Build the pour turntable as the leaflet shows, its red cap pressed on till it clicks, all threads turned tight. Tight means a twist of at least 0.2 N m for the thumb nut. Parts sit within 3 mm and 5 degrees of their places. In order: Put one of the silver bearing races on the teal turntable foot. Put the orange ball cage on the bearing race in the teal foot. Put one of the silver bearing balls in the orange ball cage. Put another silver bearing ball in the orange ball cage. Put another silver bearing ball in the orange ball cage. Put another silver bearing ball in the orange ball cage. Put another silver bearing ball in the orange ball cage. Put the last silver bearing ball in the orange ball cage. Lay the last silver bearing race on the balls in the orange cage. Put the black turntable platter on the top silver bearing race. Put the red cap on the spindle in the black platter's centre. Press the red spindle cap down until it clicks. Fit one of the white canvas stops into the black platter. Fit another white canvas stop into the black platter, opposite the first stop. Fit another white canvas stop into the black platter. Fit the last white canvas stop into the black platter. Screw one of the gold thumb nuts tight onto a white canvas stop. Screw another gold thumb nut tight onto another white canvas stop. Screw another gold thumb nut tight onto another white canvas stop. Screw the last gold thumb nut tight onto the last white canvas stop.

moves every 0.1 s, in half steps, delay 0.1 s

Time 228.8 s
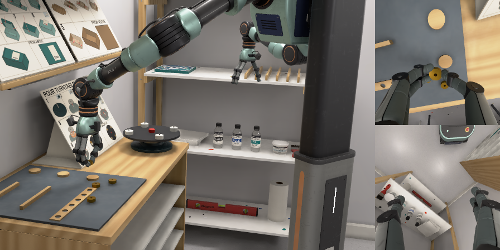C514 R574588834500600500418500443126t500425646i512574647m488574647e617549770 L427625634500600500551500586014t500515644i512485646m488482646e490524610

L513494517500502500500
L527490540
L544484563500504500500
L556482582500506500500
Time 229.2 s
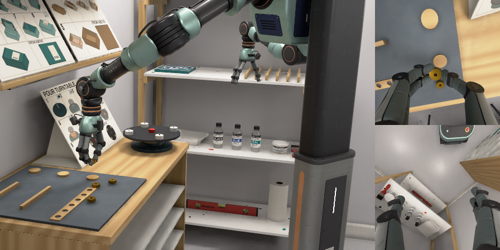C514 R574588834500600500418500443126t500425646i512574647m488574647e617549770 L432624642500600500552500585014t500515644i512485646m488482646e490522608

L561482593500508500500
L563482596500508500500
L562482595500508500500
L560480594500508500500
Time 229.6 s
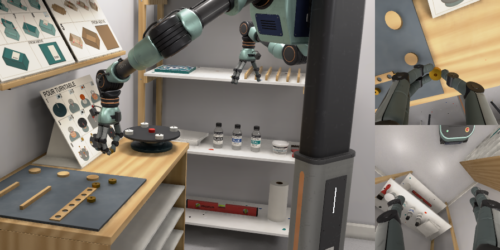C514 R574588834500600500418500443126t500425646i512574647m488574647e617549770 L444621661499600499557501582014t500515644i512485646m488482646e492526609

L562480595501508498500
L562482595501508498500
L562482595500508500500
L562482595502508501500
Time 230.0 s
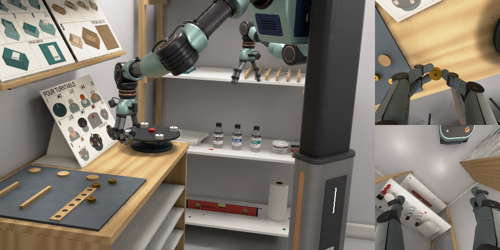C514 R574588834500600500418500443126t500425646i512574647m488574647e617549770 L456618681500600500562501579014t500515644i512485646m488482646e499540616

L562484595502506501500
L562486595500506500500
L563488596500508500500t500478490m500519492
L562488595500508500500
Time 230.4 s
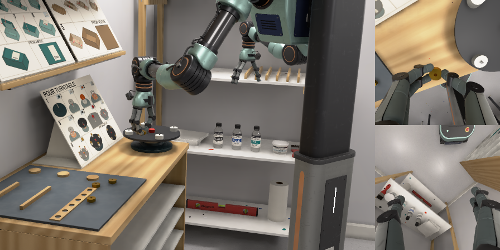C514 R574588834500600500418500443126t500425646i512574647m488574647e617549770 L468615701499600500566500575014t500515644i512485646m488482646e510557633

L559490589500508500500
L551492577500506500500
L538502553500504500500
L523508532
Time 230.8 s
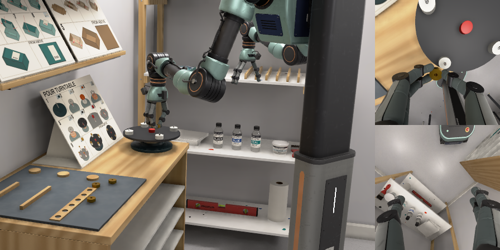C514 R574588834500600500418500443126t500425646i512574647m488574647e617549770 L479614718500600500569500573014t500515645i512485646m488482646e522565651

L508506510500502500500
hold
hold
hold
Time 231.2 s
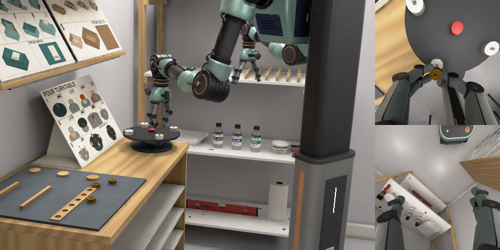C514 R574588834500600500418500443126t500425646i512574647m488574647e617549770 L479615719500600500569500572014t500515645i512485646m488482646e523566653

hold
hold
hold
L501500498
hold
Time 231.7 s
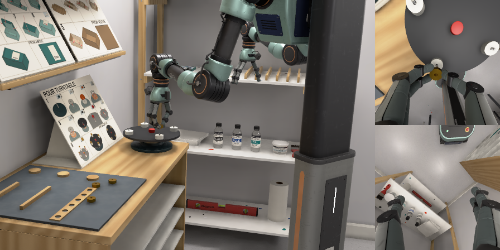C514 R574588834500600500418500443126t500425646i512574647m488574647e617549770 L479615719500600500569500572014t500515645i512485646m488482646e523566653

hold
hold
L501504503
L501512505
L501518505
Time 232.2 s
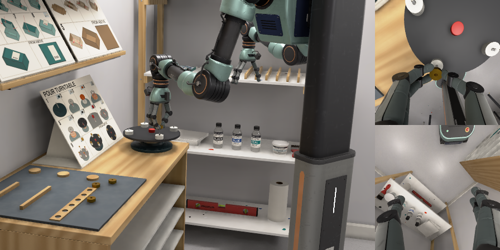C514 R574588834500600500418500443126t500425646i512574647m488574647e617549770 L479617720500600500569500572014t500515645i512485646m488482646e524566654

L502520501
L501516498
L501510498
L501504498
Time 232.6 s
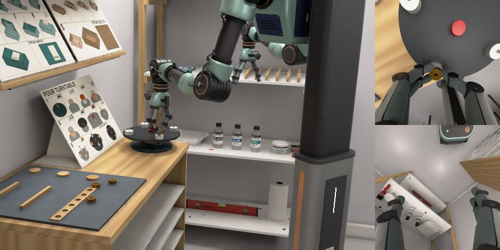C514 R574588834500600500418500443126t500425646i512574647m488574647e617549770 L479620720500600500569500572014t500515645i512485646m488482646e524566654

hold
hold
hold
L501500498
L503504499
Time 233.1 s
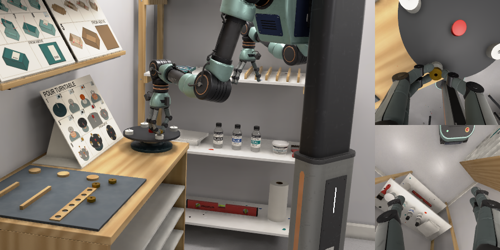C514 R574588834500600500418500443126t500425646i512574647m488574647e617549770 L479621720500600500569500572014t500515645i512485646m488482646e525566654

L516502505
L531500514
L550500533
L561500553
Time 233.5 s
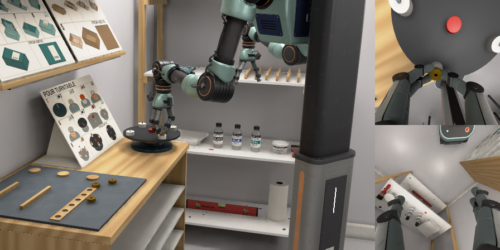C514 R574588834500600500418500443126t500425646i512574647m488574647e617549770 L485622723500600500569500572014t500515645i512486646m488482646e530567657

L559498580502500501500
L549498602
L521498617502500501500
L491500616502500501500
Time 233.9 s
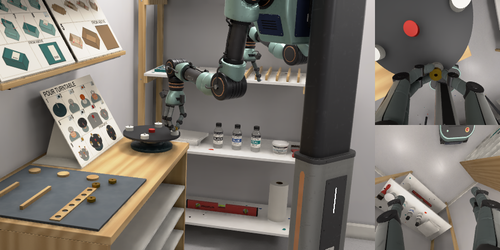C514 R574588834500600500418500443126t500425646i512574647m488574647e617549770 L494622743499600500569500572014t500515645i512486646m488482646e539566676

L458498610
L432498594
L409498569
L397498543
